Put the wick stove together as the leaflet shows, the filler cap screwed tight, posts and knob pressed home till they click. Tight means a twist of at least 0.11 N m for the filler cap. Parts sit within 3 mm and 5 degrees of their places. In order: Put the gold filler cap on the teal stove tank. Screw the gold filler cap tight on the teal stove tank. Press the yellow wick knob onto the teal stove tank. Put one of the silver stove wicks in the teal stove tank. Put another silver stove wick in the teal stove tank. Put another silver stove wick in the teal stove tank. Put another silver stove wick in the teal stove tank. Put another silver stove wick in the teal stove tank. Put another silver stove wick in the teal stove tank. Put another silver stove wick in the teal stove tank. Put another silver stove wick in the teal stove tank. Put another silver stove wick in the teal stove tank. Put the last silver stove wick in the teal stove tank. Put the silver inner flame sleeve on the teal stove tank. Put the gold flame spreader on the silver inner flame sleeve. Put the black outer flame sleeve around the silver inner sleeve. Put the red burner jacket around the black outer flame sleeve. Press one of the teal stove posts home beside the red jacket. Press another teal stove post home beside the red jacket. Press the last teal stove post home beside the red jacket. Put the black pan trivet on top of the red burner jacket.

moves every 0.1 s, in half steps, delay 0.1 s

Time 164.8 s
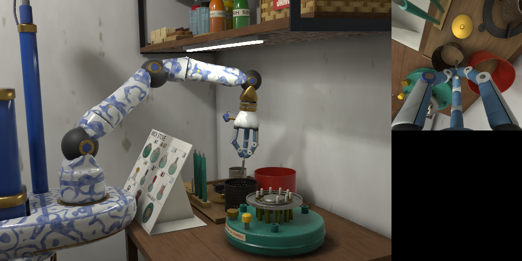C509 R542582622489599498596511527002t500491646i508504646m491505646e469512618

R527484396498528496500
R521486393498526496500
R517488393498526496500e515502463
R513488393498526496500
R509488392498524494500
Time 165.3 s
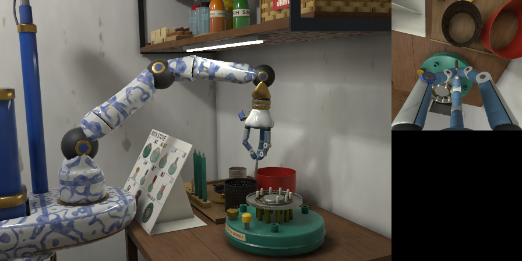C509 R549579594492600499600508501002t500491646i508504646m491505646e474513607

R505490390499522492500
R501490390499520492500
R497492389498518494500
R491494391498514494500
R488500397500512494500
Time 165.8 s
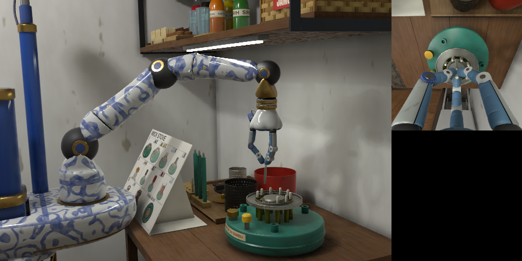C509 R550577565497600500598503483002t500491646i508504646m491505646e476511594

R488514421
R492528449e507510487
R496522480
R498508494
hold
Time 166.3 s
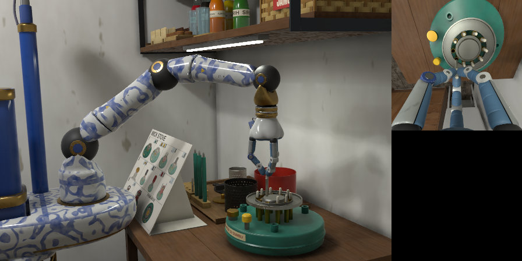C509 R548580551500600501598501479002t500491646i508504646m491505646e477512589

hold
R502512502
R502522502
R500524500
R500520500
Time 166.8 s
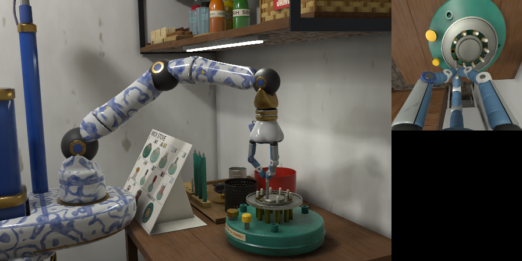C509 R548584551499600500598501479002t500491646i508504646m491505646e478513590

R500524500
R500530500
R500538500
R498544500
R498548500
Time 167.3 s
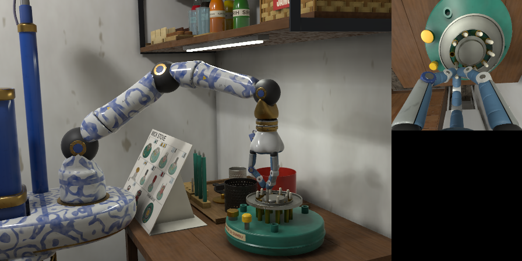C509 R548592551500600500598500479002t500491646i508504646m491505646e479515590

R500544500
R500526500
hold
R498500500
hold
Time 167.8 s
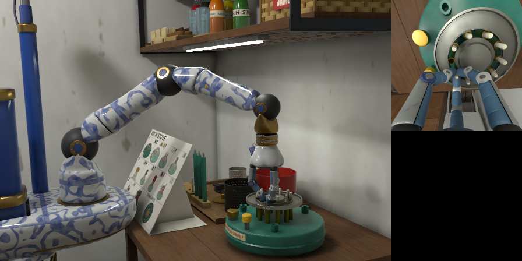C509 R548599551500600500598500479002t500491646i508504646m491505646e480517590

R500500500t500507497i490495494m509494495
Rt500502499i496498498m503498498
R500498500t500499500i501500500m499500500
Rt500499500i501501500m499501500
Rt500498500i501501500m499501500
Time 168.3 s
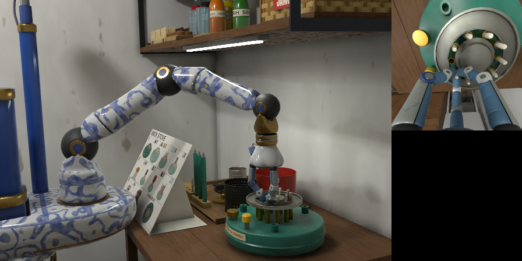C509 R547599551500600500598500479005t500490646i509505647m490506646e480517591

Rt500498500i502501500m498501500
Rt500494500i505503500m495503500
Ri505503500
R500496500t500496500
R500474502t500498500i504503500
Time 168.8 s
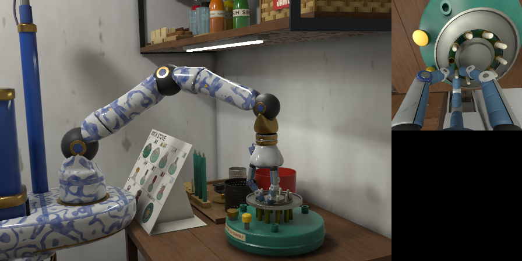C509 R547599550500600500598500479016t500484646i513507646m486509646e480517590

R496452506
R478442526500498498500i501501500
R458448553498494498500
R443464580498490498500e435438559
R440480591498488498500e429444560
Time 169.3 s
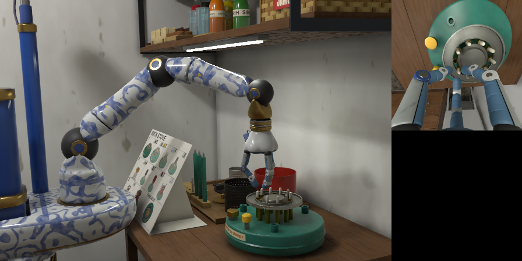C509 R542587558501600499598499482020t500482646i516510646m485509646e469505598

R442488598498486498500e425448554
R444488600498482500500
R447486602498480500500
R449486604496480500500
R451484604496480500500
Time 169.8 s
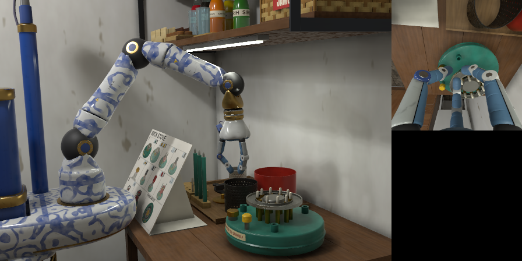C509 R527584584504600498600496497020t500482646i516509646m485509646e449492609

R453484605496480500500
R457482605498480502500
R457480605498478502500
R459478605496478502500e457490515
R459478605496478502500e462494517
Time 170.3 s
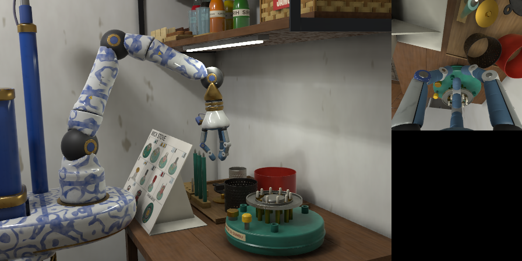C509 R515579611506600495599495516020t500482646i516509646m485509646e434487611

R461480607496478502500e470498518
R461482605496478502500e478500520
R463484605498478504500
R463490607498480504500
R463500607498482504500
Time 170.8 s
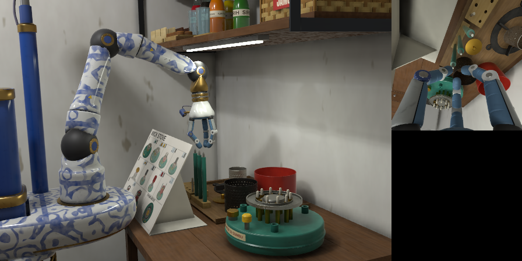C509 R504574639505600492593498535020t500482646i516509646m485509646e428487617

R462516601498482504500
R465548581498484504500
R473580560498484504500
R481600531498486504500
R489606511498490504500e515532543
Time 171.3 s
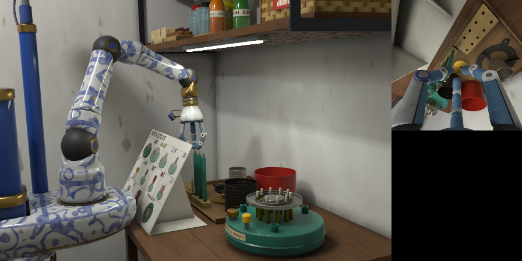C509 R495586660504599489587502549020t500482646i516509646m485509646e429494629

R496594500500494502500e515530537
R498574498
R498540498
hold
hold
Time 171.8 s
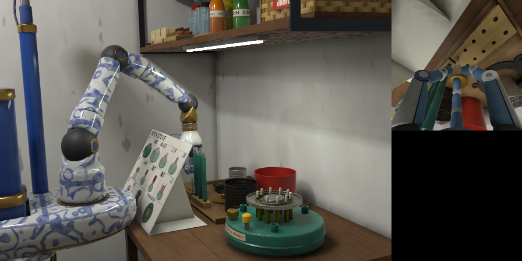C509 R494605661503599488585504553020t500482646i516509646m485509646e432499636

hold
R502518496
R502536494500502500500i499499500
R500538494
R500530498
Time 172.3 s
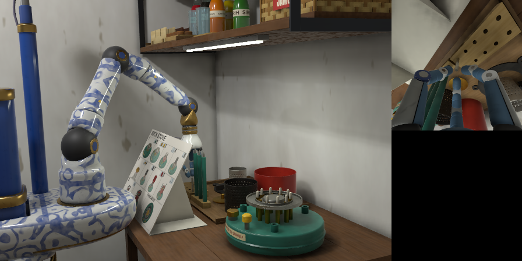C509 R494609660503599488585504552019t500482646i516509646m485509646e434501637

R500516500
hold
hold
hold
Rt500505500i496498500m504498500
hold
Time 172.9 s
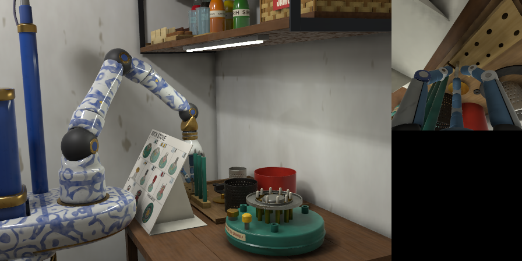C509 R494612660503599488585504552019t500482646i515509646m485509646e434501638

Rt500505500i496498500m504497500
Rt500505500i496498500m504497500
Rt500505500i496498500m504497500
Rt500505500i496497500m504498500
Rt500501499i499499499m502499499
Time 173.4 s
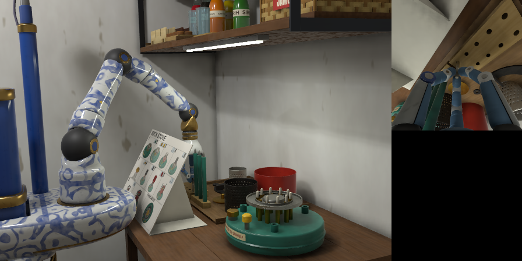C509 R494612660503599488585504552005t500490647i510506647m490506647e434501638

Rt500504497i494496496m507496496
Rt500508495i489493493m512493493
Rt500511494i486492491m513492491
R500486500t500510495i487493492
R500464500
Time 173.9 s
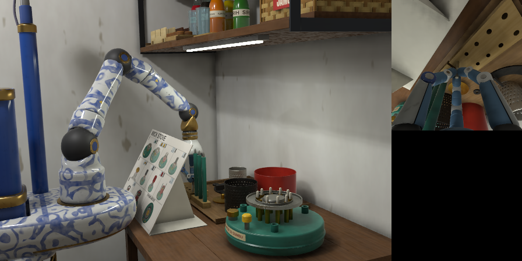C509 R494612660503599488585504552002t500491646i508505646m492504646e434501638

R506440500
R518424503500504502500
R540420505500510504500
R566428501500516506500
R587442491500522506500
